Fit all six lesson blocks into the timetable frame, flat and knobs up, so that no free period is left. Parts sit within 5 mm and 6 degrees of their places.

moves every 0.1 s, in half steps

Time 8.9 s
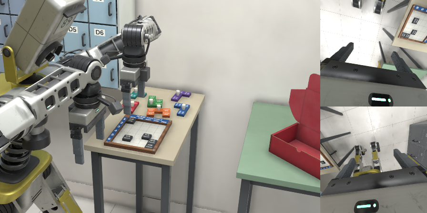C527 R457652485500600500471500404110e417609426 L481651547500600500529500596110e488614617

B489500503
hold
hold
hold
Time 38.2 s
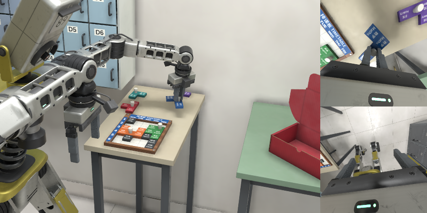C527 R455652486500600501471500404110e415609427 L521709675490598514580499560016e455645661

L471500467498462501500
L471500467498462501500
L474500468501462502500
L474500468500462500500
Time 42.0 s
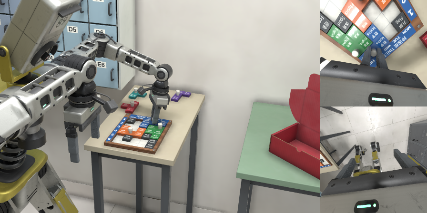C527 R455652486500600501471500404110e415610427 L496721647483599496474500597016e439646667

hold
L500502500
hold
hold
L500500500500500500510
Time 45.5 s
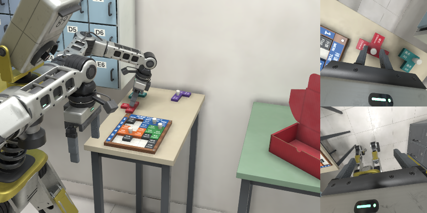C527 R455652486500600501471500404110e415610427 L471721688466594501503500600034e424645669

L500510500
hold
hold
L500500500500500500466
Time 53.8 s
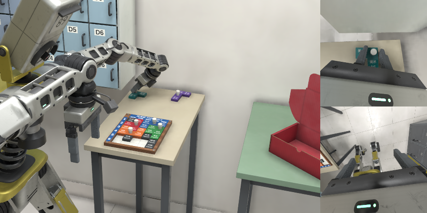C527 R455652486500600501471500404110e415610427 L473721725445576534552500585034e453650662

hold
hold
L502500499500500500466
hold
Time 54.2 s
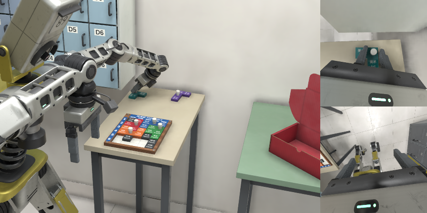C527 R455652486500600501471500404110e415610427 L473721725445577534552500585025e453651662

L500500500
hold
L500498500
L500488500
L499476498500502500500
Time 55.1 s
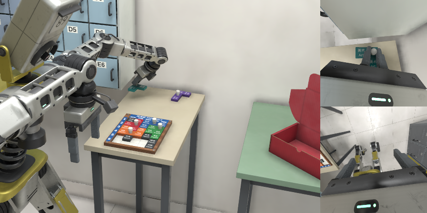C527 R455652486500600501471500404110e415610427 L473710720449577538559500580016e441645667

L512484423500532500500e435496514
L513494412501534502500e447498510
L513498406499536502500e463496507
L512502404498536501500e473496502
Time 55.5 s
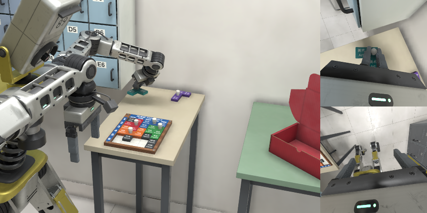C527 R455652486500600500471500404110e415610427 L476707702460576551578499562016e429644669

L512504404498534501500e484498503
L513502406498534501500e494500500
L515502405498536501500e502500499
L514504404499536502500
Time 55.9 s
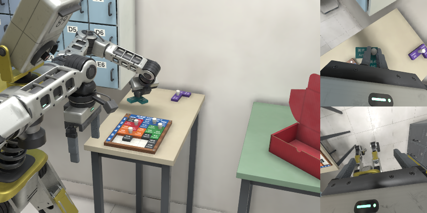C527 R455652486500600500471500404110e415609427 L479707681476577559592499539016e427644669

L515502405499536502500
L513502406498536501500
L513500406500534500500
L515500405500534500500
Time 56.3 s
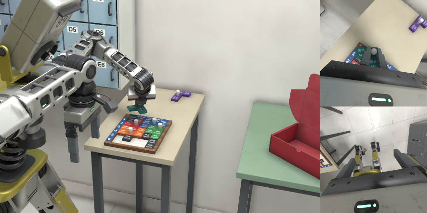C527 R455652486500600500471500404110e415610427 L482707660492576564599500513016e433644669

L515502405498536501500
L514500408500536500500
L515500405500534500500
L515500405501534502500
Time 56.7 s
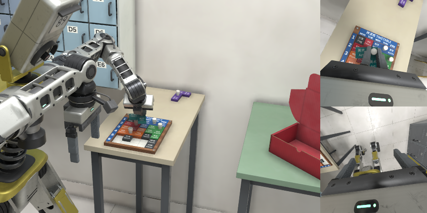C527 R455652486500600500471500404110e415609427 L485707639510576564599499485016e447646665

L515500407501536502500
L514502410498536501500e578510459
L512508423498532501500
L510514443500526500500
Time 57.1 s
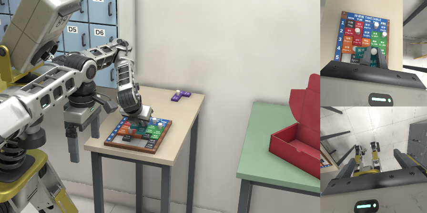C527 R455652486500600500471500404110e415609427 L488708620526576559592500460016e463649656

L505526467500516500500
L500534487500508500500
L499530498
L500518500
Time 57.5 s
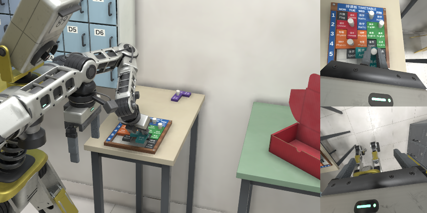C527 R455652486500600500471500404110e415609427 L488714615531576557588500453016e468652653

L500508500
L500504500
hold
hold
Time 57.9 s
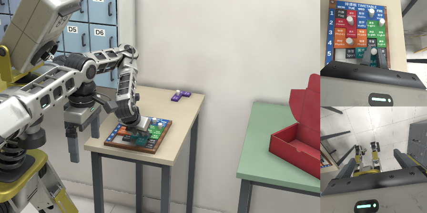C527 R455652486500600501471500404110e415610427 L488716615530576557588500453016e468652653

hold
L500500500
L501502502
L501506502
L500506500
L500508500
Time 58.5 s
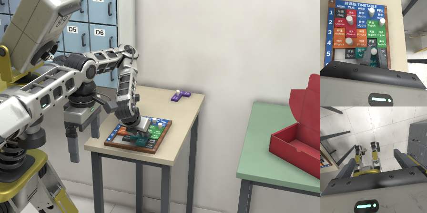C527 R455652486500600501471500404110e415610427 L488717615530576557588500453016e468652653

L500510500
L500510500
L499510498
L499510498
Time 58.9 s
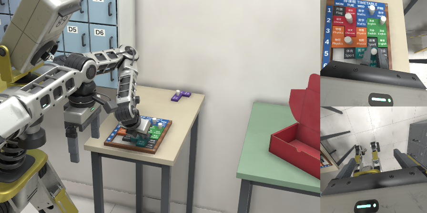C527 R455652486500600501471500404110e415610427 L488719615530576557588500453016e468653652

L500510500
hold
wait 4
L501502502
hold
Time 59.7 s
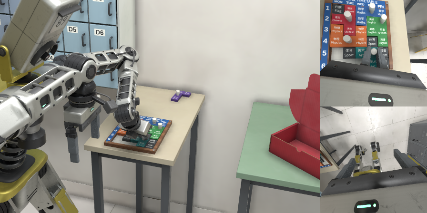C527 R455652486500600501471500404110e415610427 L488720615531576557588500453016e468654652

hold
L500502500500500500510
L500502500500500500507
L500500500
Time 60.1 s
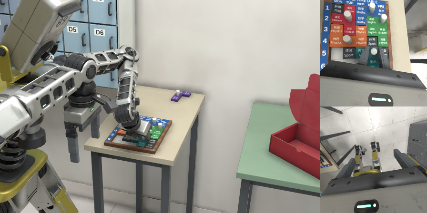C527 R455652486500600501471500404110e415610427 L488720615531576557588500453023e468654652

L500492500
L501480502
L502462508500498500500
L506448519
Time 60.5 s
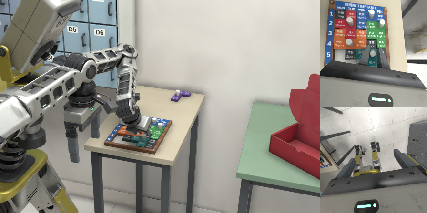C527 R455652486500600501471500404110e415610427 L489714617530576557588500453023e467652653

L514458546500496500500
L524474572500496500511
L530488589500496500500
L532496597500494500500
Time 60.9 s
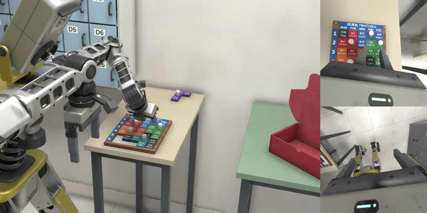C527 R455652486500600501471500404110e415610427 L494709633528577558590500456034e452647663

L533500601
L533500601502496499500
L533500601502494499500
L534500598500494500500e459496510
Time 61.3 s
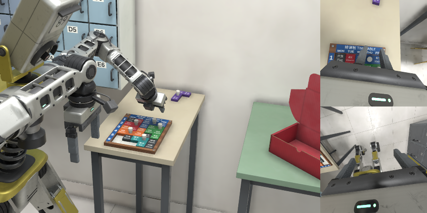C527 R455652486500600501471500404110e415610427 L502709655525576559592501460034e438644668

L534500598499496498500e467500508
L532500599499496498500e476500505
L532500599500494500500e489498504
L532500599e501500502
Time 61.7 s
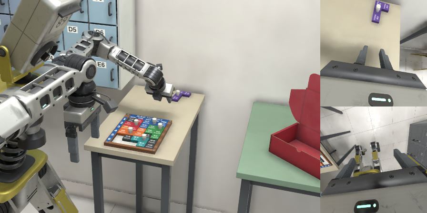C527 R455652486500600501471500404110e415610427 L509709677523577560593500464034e433644669

L534500598500496500500e508500500
L534500598500494500500e518502497
L534500598502494499500e526504496
L534500598501496498500
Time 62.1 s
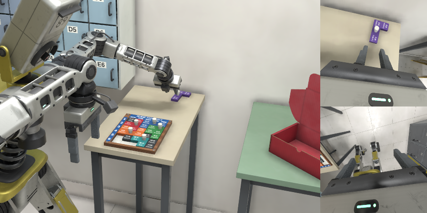C527 R455652486500600501471500404110e415610427 L517709700521577561595500467034e436645668

L534502596499496498500
L533508593500496500500
L529514573500496500500
L520520552500496500500
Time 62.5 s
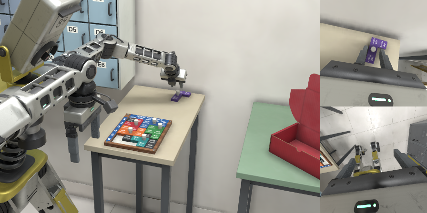C527 R455652486500600501471500404110e415610427 L523711718519577561596500471034e446646665

L513516528
L506512506
hold
hold
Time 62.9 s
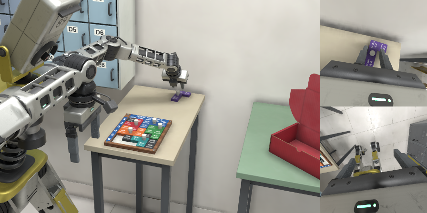C527 R455652486500600501471500404110e415610427 L524713720519577561596500471034e450647664

hold
L500500500
L500502500
L500512500
L500522500
L500530500
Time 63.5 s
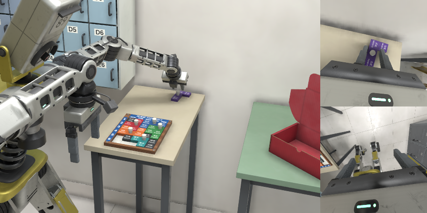C527 R455652486500600501471500404110e415610427 L524716721518577561596500471034e451648663

L502532499
L501524498
L500514500
hold
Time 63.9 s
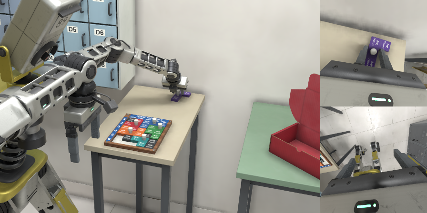C527 R455652486500600501471500404110e415610427 L524721720519577561596500471034e453649662

L500502500
hold
L500500500500500500466
hold
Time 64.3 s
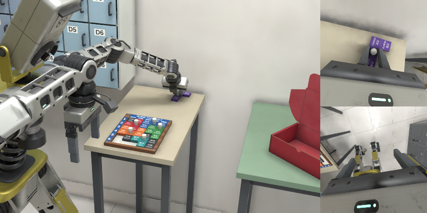C527 R455652486500600501471500404110e415610427 L524721720519577561596500471017e453649662

hold
hold
L500494500
L500484500
L499464496500498500500
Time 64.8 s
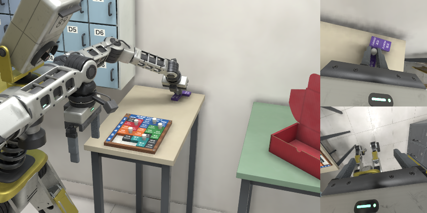C527 R455652486500600501471500404110e415610427 L524720721519577561596500471016e453649662

L495442489500492500500
L485438473500484500500
L474456449500474500500
L464476431502468499500
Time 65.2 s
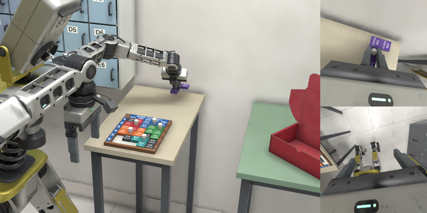C527 R455652486500600501471500404110e415610427 L521709714511577563598500483016e447646665

L459492421502464499500
L456500417500462500500
L455502415499462502500
L455502414499462502500
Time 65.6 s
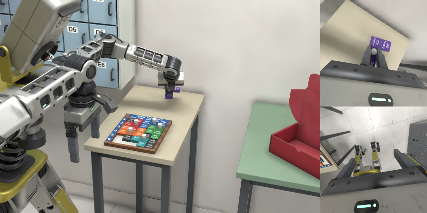C527 R455652486500600500471500404110e415610427 L512707696494577564600500510016e446645665

L454502412500464500500
L454502412500464500500
L457502413498462501500
L457504413499462502500
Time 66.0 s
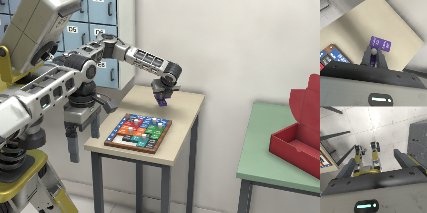C527 R455652486500600500471500404110e415610427 L502707678477577560593499536016e448646665

L454504412501462502500
L454502412500462500500
L456502411498462501500e520498492
L456502411499462502500e522496491
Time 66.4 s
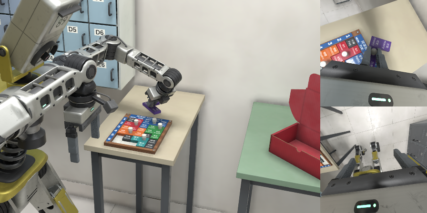C527 R455652486500600500471500404110e415609427 L492707659462577551579499561016e451646663

L455502409499464502500e522500491
L455502409500464500500e519502492
L454502412500462500500e519502492
L456502411498462501500e519504492
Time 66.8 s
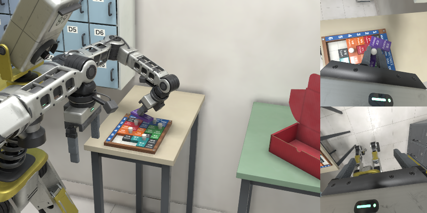C527 R455652486500600501471500404110e415609427 L482707640449577539560499580016e455646661

L455502409499462502500e520502492
L455502409499462502500
L456502411498462501500
L461506422498464501500
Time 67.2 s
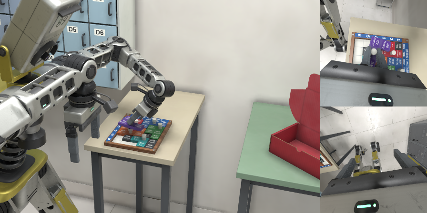C527 R455652486500600501471500404110e415610427 L472708621441577524536500593016e459647660

L470512438499468502500
L481524458499476502500
L492534480500488500500
L498532494
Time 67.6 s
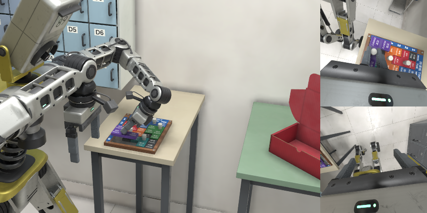C527 R455652486500600501471500404110e415610427 L468712611437576513520500598016e460648658

L500522500
L500512500
hold
hold
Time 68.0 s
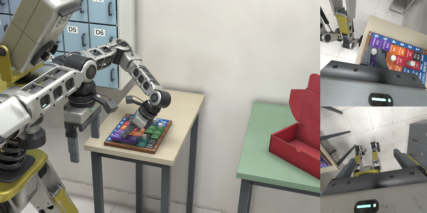C527 R455652486500600501471500404110e415610427 L468716611437577513520500598016e461649658

L500500500
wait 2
L498502501
L496504499500502500500
L498504499
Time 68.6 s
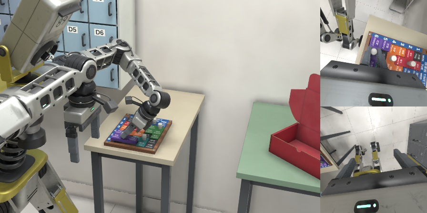C527 R455652486500600501471500404110e415610427 L467716611437577513521500598016e461649658

L500504500
L500506500
L500510500
L500512500
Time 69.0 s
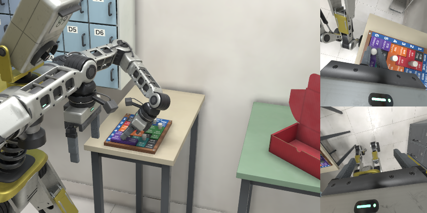C527 R455652486500600501471500404110e415610427 L467718611437577513521500598016e462649658

L500510500
L500510500
L500510500
hold
